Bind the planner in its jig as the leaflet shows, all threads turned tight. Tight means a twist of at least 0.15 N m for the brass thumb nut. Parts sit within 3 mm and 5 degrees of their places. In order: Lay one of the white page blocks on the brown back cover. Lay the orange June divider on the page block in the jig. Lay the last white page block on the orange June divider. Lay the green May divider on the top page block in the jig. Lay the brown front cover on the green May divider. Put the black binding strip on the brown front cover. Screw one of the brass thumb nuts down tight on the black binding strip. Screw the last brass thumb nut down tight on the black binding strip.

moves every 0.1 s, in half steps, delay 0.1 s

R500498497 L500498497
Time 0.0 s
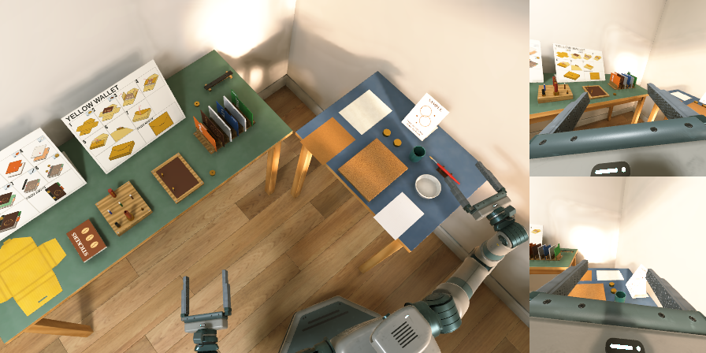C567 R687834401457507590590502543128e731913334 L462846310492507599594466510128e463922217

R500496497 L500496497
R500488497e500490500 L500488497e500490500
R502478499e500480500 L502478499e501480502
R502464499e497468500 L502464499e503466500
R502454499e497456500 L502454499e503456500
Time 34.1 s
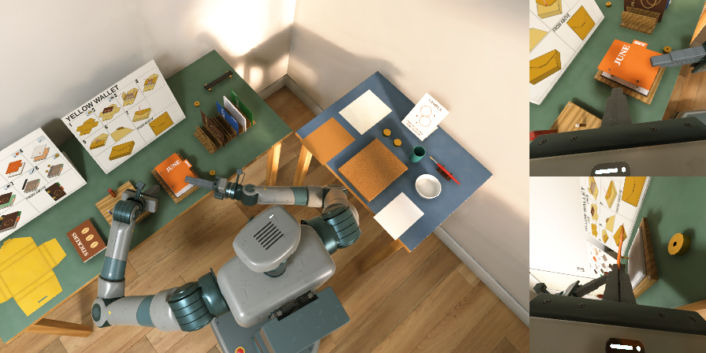C567 R432892413403504526505600504001e582890391 L405888402517576562596500473000e381871283

R502498499500502500500
hold
hold
hold
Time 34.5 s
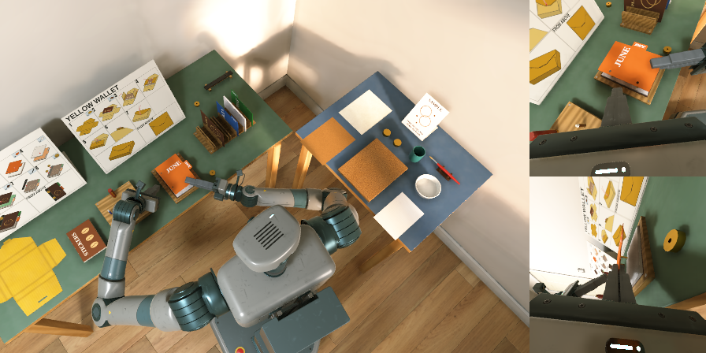C567 R432893412404503526504600503001e582891390 L405888402517576562596500473000e381871283

R502500499
R503502500
R503506500502500499500
R502510499
R500512497506500495500
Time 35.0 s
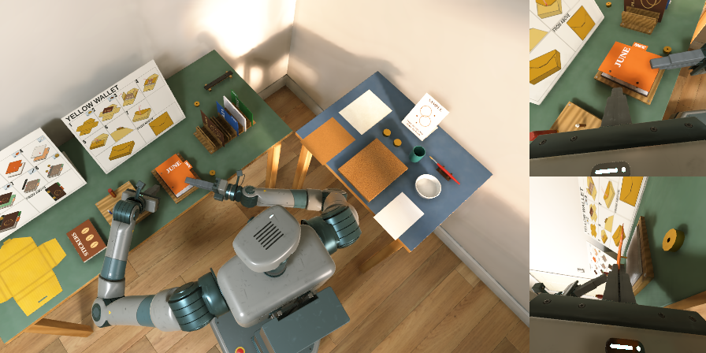C567 R432893413404503527504600504001e582891389 L405888402517576562596500473000e381871283

R500514497510500487500e496474541
R500516497517500480500
R502512499517500480500
R502510499
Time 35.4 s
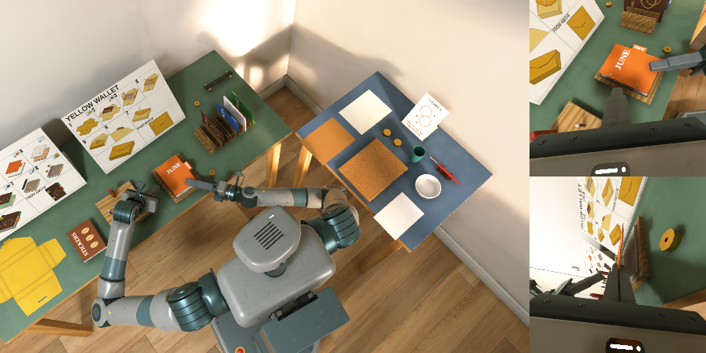C567 R432896412404506527508599508001e582888394 L405888402517576562596500473000e381871283

hold
hold
R502498499500498500510
R502498499500500500509
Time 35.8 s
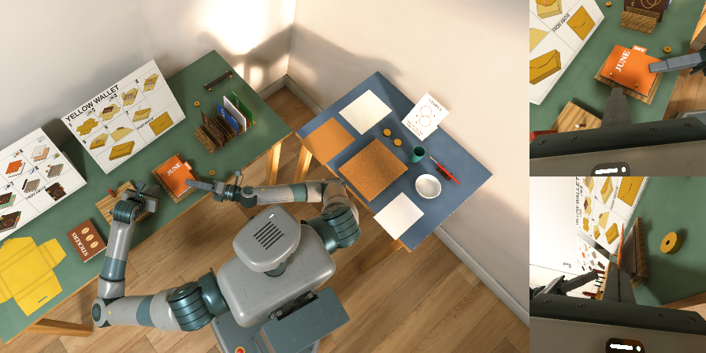C567 R432897412405512527516598514001e581885399 L405888402517576562596500473000e381871283

hold
R516498495
R539492488500500500516
R562486486503500498500
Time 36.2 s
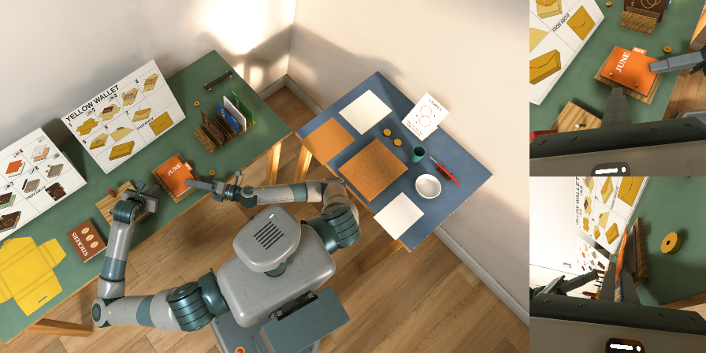C567 R432897412405512527516598514010e581885399 L405888402517576562596500473000e381871283

R580490490504500492500
R578478501511500484500
R564462519519498476500
R550456537526498468500
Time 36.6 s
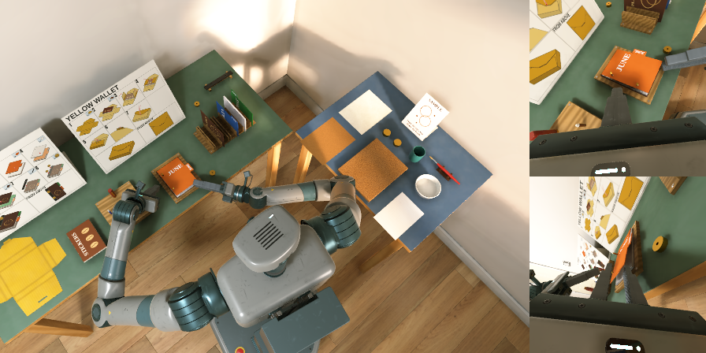C567 R441895410405513528518597515026e591881401 L405888402517576562596500473000e381871283

R549460549528498464500
R552466556530500463500
R557472563530500463500
R560478570530500463500
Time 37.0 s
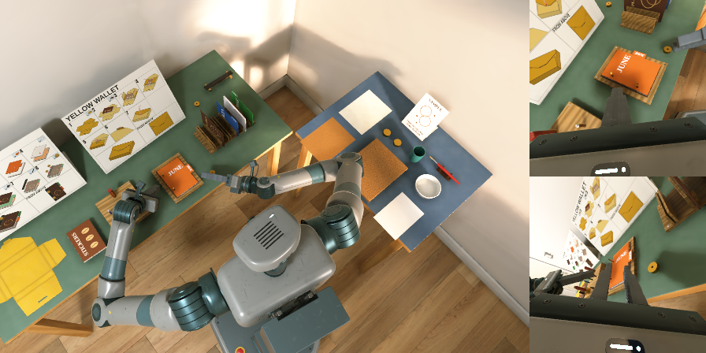C567 R451889417408526530535589529026e595863418 L405888402517576562596500473000e381871283

R565482577528500464500
R564486579528500464500
R567488583529500466500e527400540
R567488583531500464500e524406532
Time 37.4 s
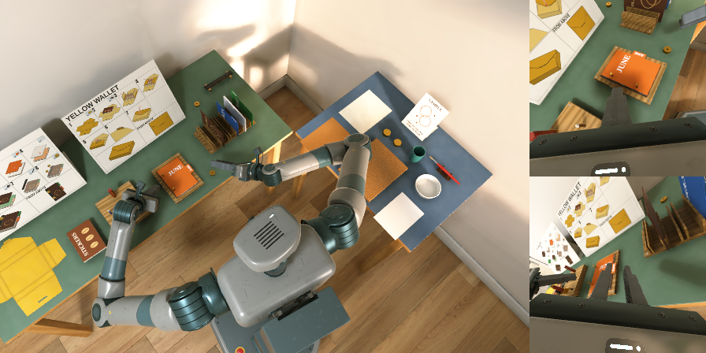C567 R462885430416541537554571545026e600846427 L405888402517576562596500473000e381871283

R567486583531500464500
R567486583530500463500
R568486581528500464500
R568486581529500466500
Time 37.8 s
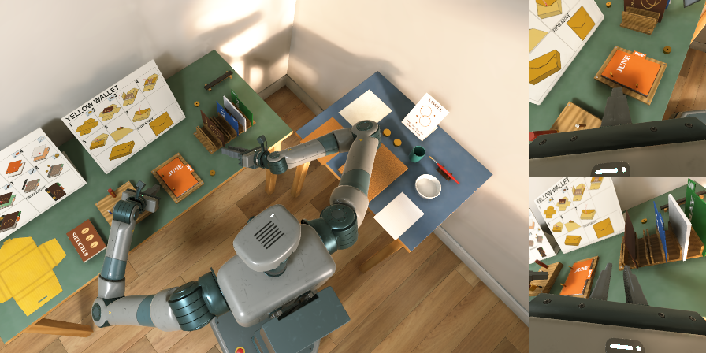C567 R474883445426550545567549556026e604830432 L405888402517576562596500473000e381871283

R567484583529500466500
R567484583531500464500
R567484583530500463500
R563486575528502467500
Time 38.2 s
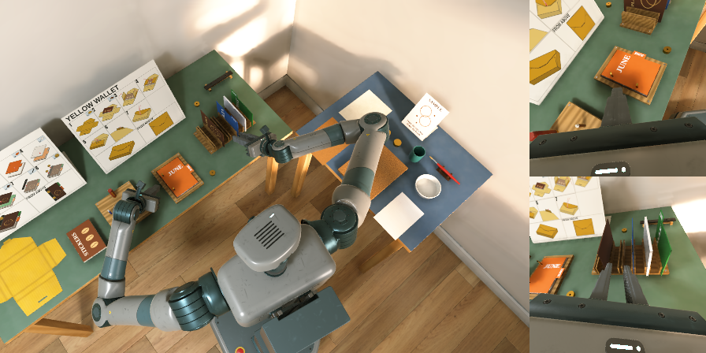C567 R485881459437556554574524563026e609820433 L405888402517576562596500473000e381871283

R552486563522502473500
R538490544516502481500
R520492523
hold
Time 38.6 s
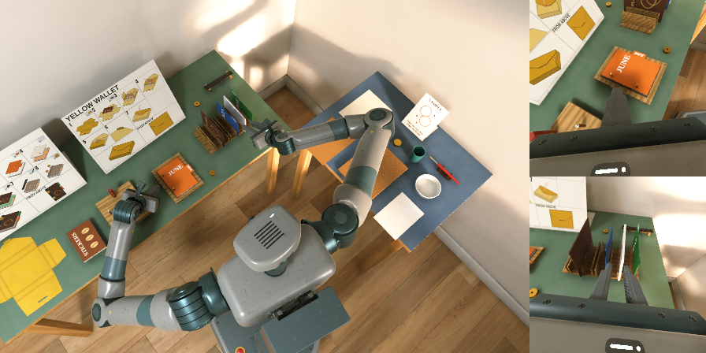C567 R494879470446557561577504564026e611814433 L405888402517576562596500473000e381871283

R503498500502500499500
hold
hold
R490508507
R482518519
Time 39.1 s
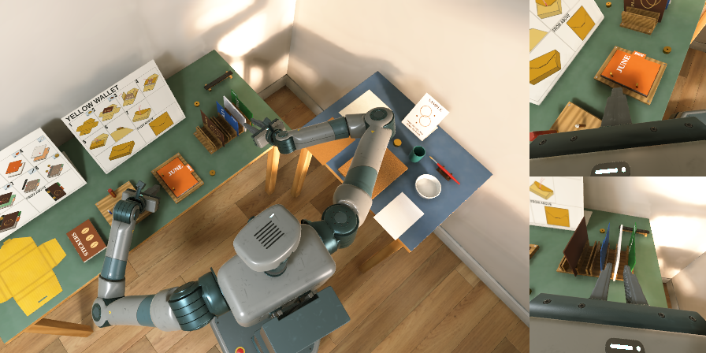C567 R496879472448558563577500564026e611813433 L405888402517576562596500473000e381871283

R472530529
R468534534
R468532531e461514514
R476526528e464510512
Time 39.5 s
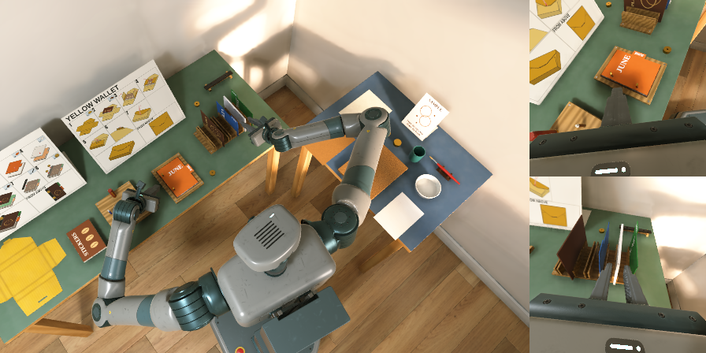C567 R491883476448558563577500564026e607815435 L405888402517576562596500473000e381871283

R485516516
hold
hold
R500498497501500502474
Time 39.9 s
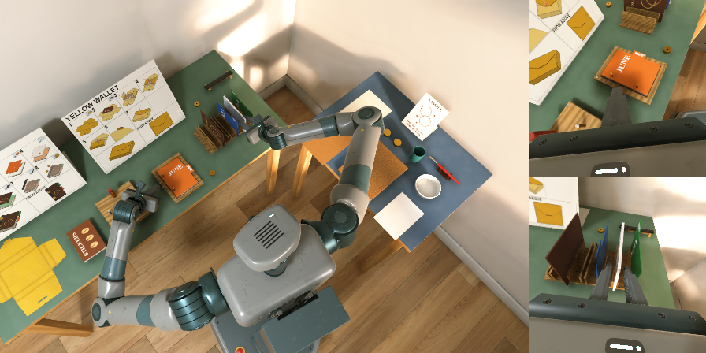C567 R488887480448558563577500564026e603817436 L405888402517576562596500473000e381871283

hold
hold
hold
R500494500
R500470500
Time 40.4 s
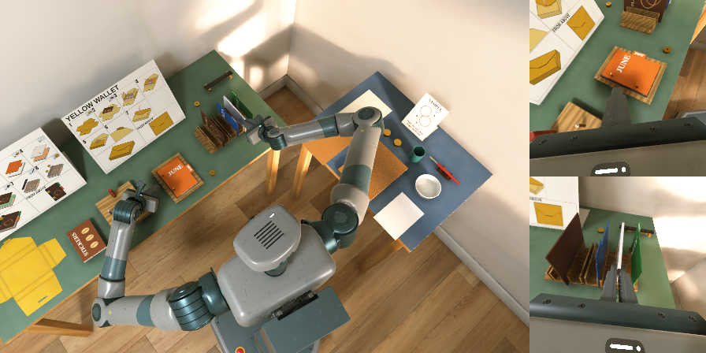C567 R488887480448557563577500564005e603817436 L405888402517576562596500473000e381871283

R500442500
R500406497
R500384497500500500500
R499370496498500501500
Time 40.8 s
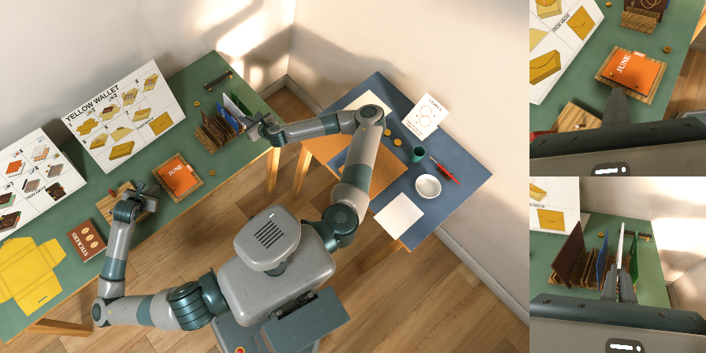C567 R488879480447557563577500564005e604813436 L405888402517576562596500473000e381871283

R494372489495500504500
R476394471490500513500
R457422452482500523500
R441460434477500530500
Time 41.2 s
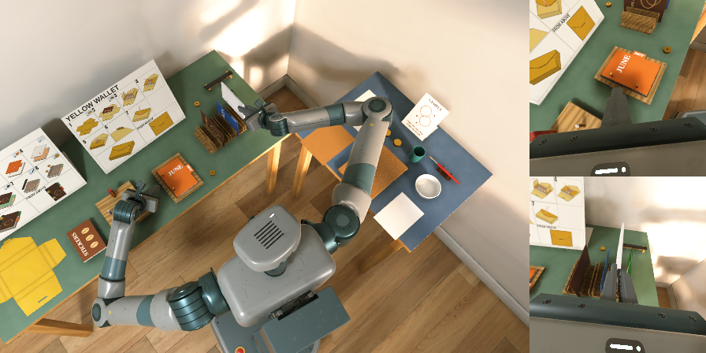C567 R487859479446558562577503564005e606801436 L405888402517576562596500473000e381871283

R436490428472500533500e480524507
R433508423471498534500e478540507
R432512426472500536500e473544508
R434512425472500536500e474556505
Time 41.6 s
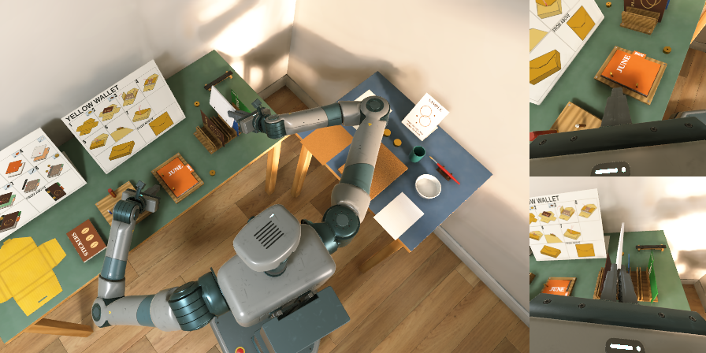C567 R476855467436556553574527561005e603803437 L405888402517576562596500473000e381871283

R434510425472500536500
R433510423469498536500
R434512425471498534500
R435514426472500536500
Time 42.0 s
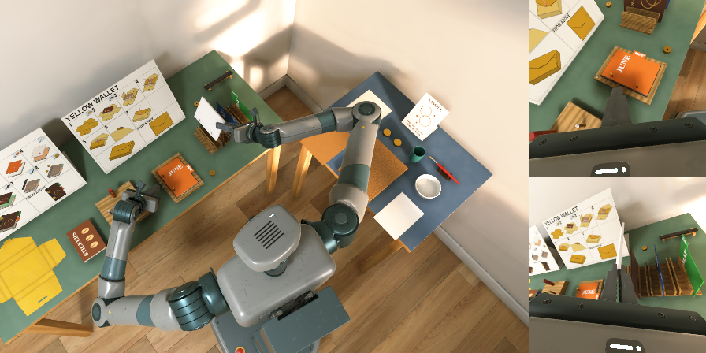C567 R465857455425549544566552555005e598813438 L405888402517576562596500473000e381871283

R438520427472500536500
R441526427470500537500
R443534427472500536500
R448544427472500536500
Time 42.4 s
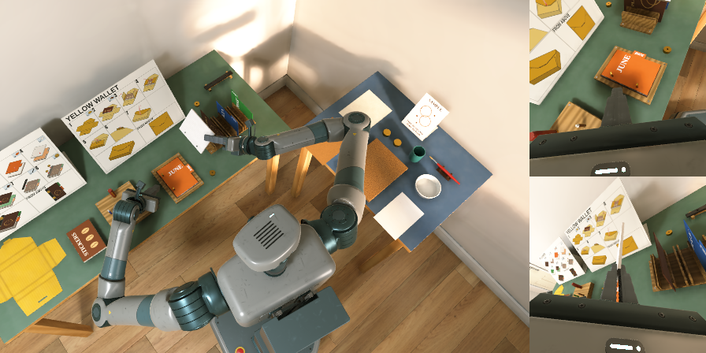C567 R453860443416540536553573544005e593829436 L405888402517576562596500473000e381871283

R451552427472500536500
R453560427472500536500
R456566431472500536500
R457572430471500534500
